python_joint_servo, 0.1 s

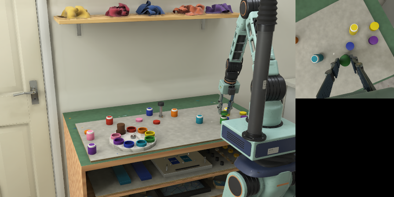R joints 10 27 -4 126 11 13 -13, 472 -100 953, 25 -5 -97, -18 -98 0, 39. Torso joints 440. Base. Camera -1017 913 1607, 89 -33 -32, -35 -94 0
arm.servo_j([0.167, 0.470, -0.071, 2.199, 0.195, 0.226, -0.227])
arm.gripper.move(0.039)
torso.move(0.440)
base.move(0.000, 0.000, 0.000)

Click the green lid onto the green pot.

arm.servo_j([0.176, 0.485, -0.064, 2.196, 0.197, 0.213, -0.232])
arm.gripper.move(0.026)
